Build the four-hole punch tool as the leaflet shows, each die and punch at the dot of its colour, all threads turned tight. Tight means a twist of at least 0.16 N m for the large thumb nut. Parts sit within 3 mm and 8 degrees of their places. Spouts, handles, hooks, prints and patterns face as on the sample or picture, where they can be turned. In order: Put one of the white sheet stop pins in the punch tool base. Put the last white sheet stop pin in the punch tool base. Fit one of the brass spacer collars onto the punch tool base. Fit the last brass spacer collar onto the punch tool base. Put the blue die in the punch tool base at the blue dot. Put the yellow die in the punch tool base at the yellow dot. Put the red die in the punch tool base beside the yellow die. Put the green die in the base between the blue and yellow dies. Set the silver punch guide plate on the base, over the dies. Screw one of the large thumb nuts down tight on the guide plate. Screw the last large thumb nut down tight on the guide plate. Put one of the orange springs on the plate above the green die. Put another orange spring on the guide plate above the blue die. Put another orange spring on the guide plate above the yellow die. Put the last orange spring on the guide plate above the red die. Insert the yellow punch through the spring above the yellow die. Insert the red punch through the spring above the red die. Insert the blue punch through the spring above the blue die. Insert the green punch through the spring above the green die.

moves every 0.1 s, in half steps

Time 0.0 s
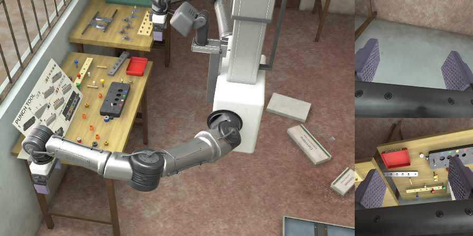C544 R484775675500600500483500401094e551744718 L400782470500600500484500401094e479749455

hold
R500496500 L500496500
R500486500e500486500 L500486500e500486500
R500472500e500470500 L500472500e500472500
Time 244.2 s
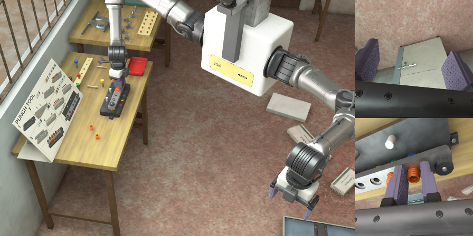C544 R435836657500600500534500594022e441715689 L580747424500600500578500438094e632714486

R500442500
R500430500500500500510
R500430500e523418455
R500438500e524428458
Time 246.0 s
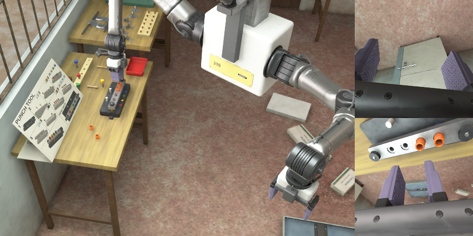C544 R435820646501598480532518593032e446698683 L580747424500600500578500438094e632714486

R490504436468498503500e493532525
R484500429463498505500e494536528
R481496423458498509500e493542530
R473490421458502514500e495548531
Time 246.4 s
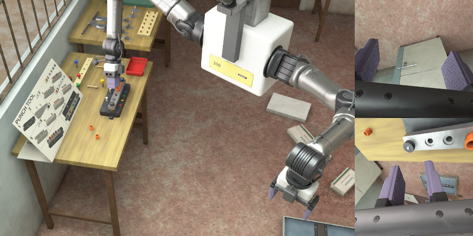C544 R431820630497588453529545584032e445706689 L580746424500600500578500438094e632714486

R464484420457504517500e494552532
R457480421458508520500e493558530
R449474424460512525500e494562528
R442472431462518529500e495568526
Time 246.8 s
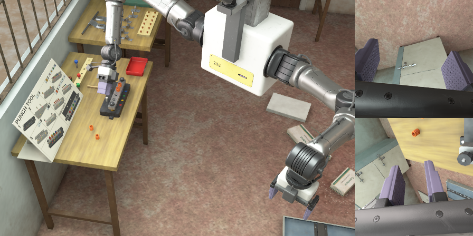C544 R421815613479568430524573564032e443718695 L580747424500600500578500438094e632714486

R436472438467522529500e494570523
R431472448471526529500e494576517
R426476459478532529500e494578513
R429484472486536526500e496584509
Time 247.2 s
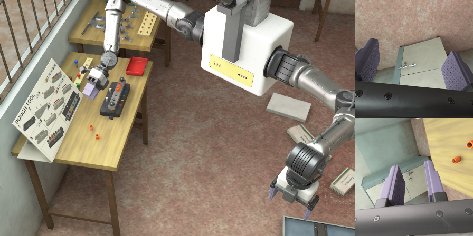C544 R405809603451547426518588544032e442734699 L580747424500600500578500438094e632714486

R431492482494538522500e496586505
R439504489504538515500
R449516496514538509500
R462528500521534498500
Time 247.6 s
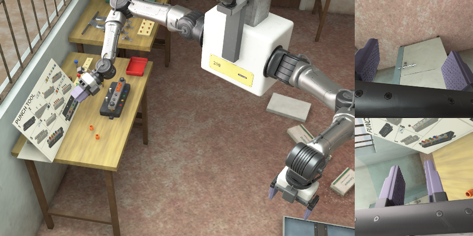C544 R393811601429545446522587543032e441753698 L580747424500600500578500438094e632714486

R476536500527528490500
R487542499533520486500e501580474
R499546497537512482500e503578470
R509548495539502478500e503568470
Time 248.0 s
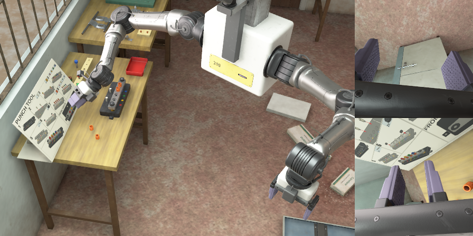C544 R391820600430564468538571559032e441769693 L580747424500600500578500438094e632714486

R514542493540492476500e502558468
R516538494540486475500e503554466
R519532493540480476500e504550467
R520528494537474477500e504542469
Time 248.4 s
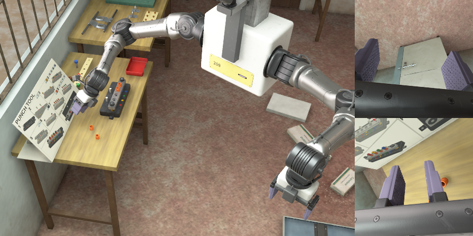C544 R395828599446583483540543581032e442781686 L580746424500600500578500438094e632714486

R520524496534470478500e503534470
R519520498530466479500e504532473
R517518497528466478500e504530473
R517516497525464479500e504526473
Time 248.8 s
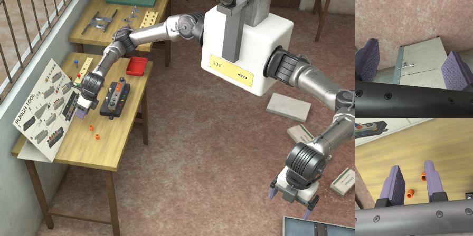C544 R398832598462592490525520595032e443788680 L580747424500600500578500438094e632714486

R517512497521464479500e502520477
R517510497518464480500e503520479
R516508499516466481500e503520479
R517506497513468482500e505518480
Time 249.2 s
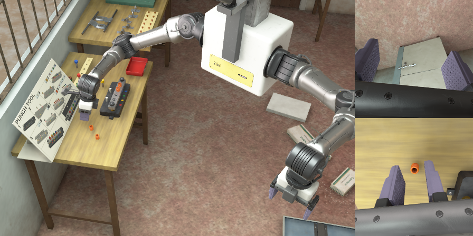C544 R403835598481598496498503600032e443793675 L580747424500600500578500438094e632714486

R517506497510470483500e504516482
R515504496508472484500e503512484
R513502495505474485500e502512486
R511502496503478488500e501510487
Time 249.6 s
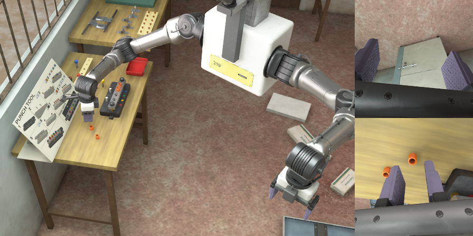C544 R406836597493600499477500597032e444796671 L580747424500600500578500438094e632714486

R510502498502480490500e502508490
R510502498502484490500e502506490
R508502497503488493500e502504492
R505500498502492496500
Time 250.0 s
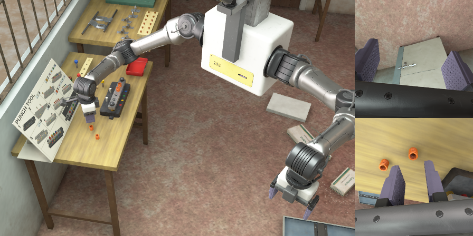C544 R408836596499600500466500594032e444797669 L580747424500600500578500438094e632714486

hold
hold
hold
hold
R500504500500504500500
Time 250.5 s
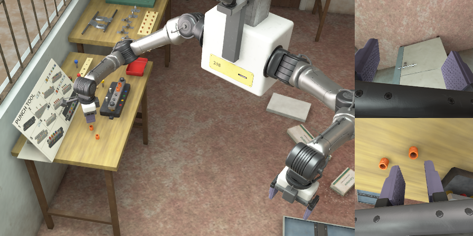C544 R408836596500600500466500594032e444797669 L580747424500600500578500438094e632714486

R500506500500510500500
R501506498500512500500
R503504499500514500500
R503504499500516500500
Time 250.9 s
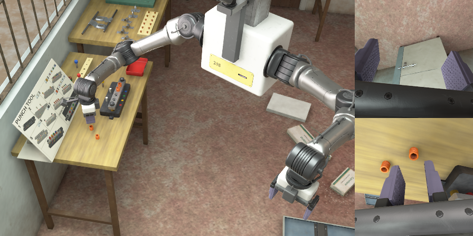C544 R408837596500600500474500596032e445798669 L580747424500600500578500438094e632714486

R502504501500516500500
R500504500500514500500
R500504500500514500500
R503504499501514498500
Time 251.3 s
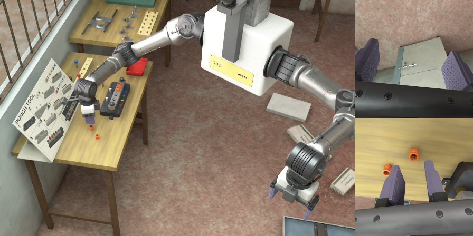C544 R408838596500600500486500599032e446799668 L580747424500600500578500438094e632714486

R503504499501514498500
R501502498498516499500
R500502500500516500500
R502502501500514500500
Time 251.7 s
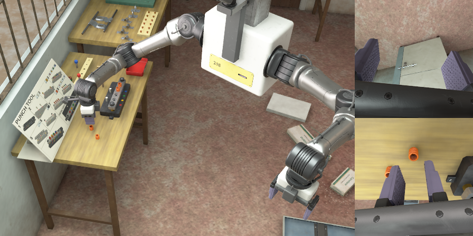C544 R409838596501600500496500600032e446800668 L580747424500600500578500438094e632714486

R503504499500514500500
R501504498500514500500
R501504498500514500500e507512494
R500504500500516500500
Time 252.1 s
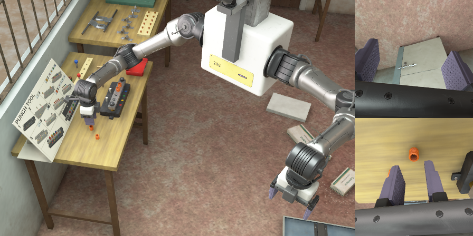C544 R409839596501600500509500600032e447802667 L580747424500600500578500438094e632714486

R503506499500514500500
R502514501500510500500
R502524501500508500500
R500534500
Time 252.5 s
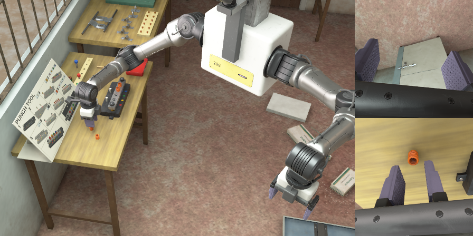C544 R409843596501600500516500599032e449804667 L580747424500600500578500438094e632714486

R500540500
R500540500
R500534500
R500520500
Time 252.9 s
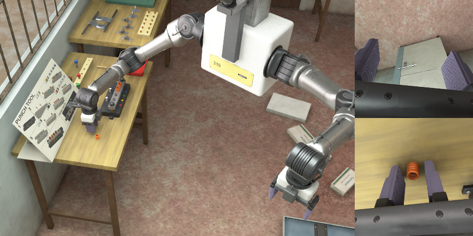C544 R409851596501600500516500599032e450806666 L580747424500600500578500438094e632714486

R500508500
hold
R500500500500500500468
hold
hold
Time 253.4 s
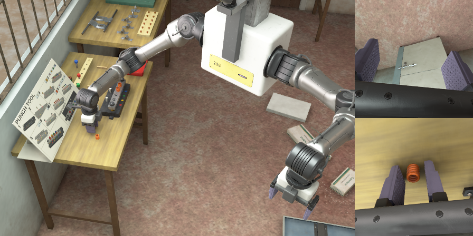C544 R409852596501600500516500599032e451807666 L580747424500600500578500438094e632714486

hold
hold
hold
R500496500
